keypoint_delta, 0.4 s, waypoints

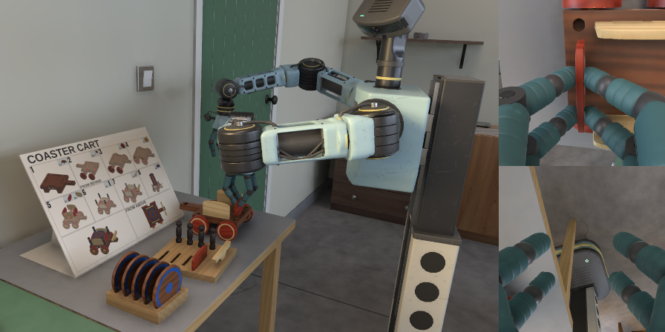R -70 374 1419, -1 100 1, 56 0 83, 47, tips 19 -32 131, 19 32 131, -19 31 131, -19 -31 131. L -5 434 1117, 2 100 -1, -94 3 33, 0, tips 18 6 130, 19 -9 131, -19 -8 131, -19 7 131. Base. Camera 533, 2 28 96, 100 -5 0

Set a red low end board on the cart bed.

R500500500502500504497500497i500500500m500500500r500500500 L500506501501500500501499500t500475483i500540467m500540467r500461468 B500500500
